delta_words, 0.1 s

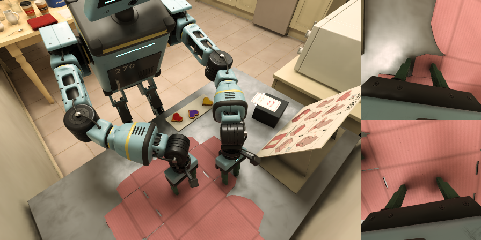R -6 739 305, 9 99 -11, -74 0 -67, 79. L 167 737 329, 9 96 -26, -77 -10 -62, 50. Base. Camera 1555, -2 77 64, 100 3 0

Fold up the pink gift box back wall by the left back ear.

R right 1 down 15 away 1 tipleft 1 open 1 L left 3 down 1 near 5 cw 1 tipleft 1 open 1
